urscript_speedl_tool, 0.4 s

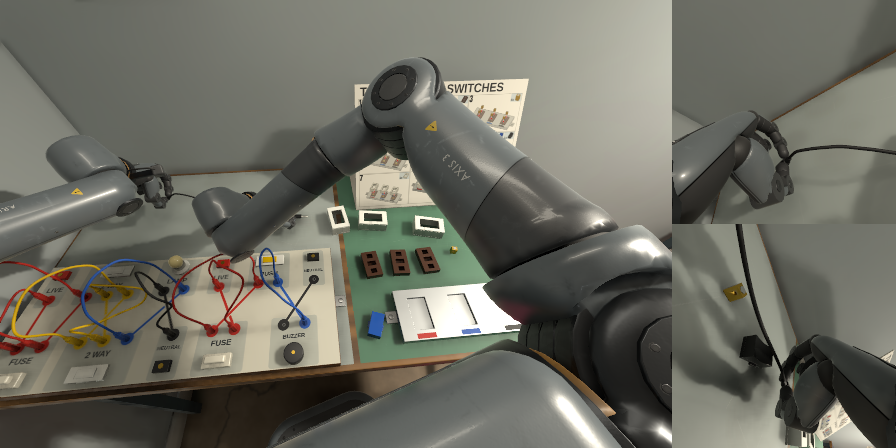R -99 493 427, 60 80 6, 7 -12 99, 0, tips 16 36 106, 25 56 109, 6 44 65, -13 41 58. L -418 452 448, 2 100 2, 30 2 -95, 0, tips 17 -35 107, 25 -55 109, 6 -45 64, -14 -42 57. Base. Head -20 50. Camera 1333, 0 77 63, 100 0 0

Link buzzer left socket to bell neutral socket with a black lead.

speedl(in_tool([-0.098, 0.025, -0.105, 0.07, 0.58, -0.30]), a=5) # right
rq_move(255) # right
set_thumb([0.000, 0.000, 0.000]) # right
set_index([0.000, -0.001, -0.002]) # right
set_middle([0.000, 0.003, -0.004]) # right
set_ring([0.000, 0.000, 0.000]) # right
speedl(in_tool([0.068, 0.060, -0.082, 0.03, 0.30, -0.47]), a=5) # left
rq_move(253) # left
set_thumb([0.000, 0.000, 0.000]) # left
set_index([0.000, 0.000, 0.000]) # left
set_middle([0.000, 0.000, 0.000]) # left
set_ring([0.000, 0.000, 0.000]) # left
set_base([0.000, 0.000, 0.000])
set_head([0.00, 0.00])
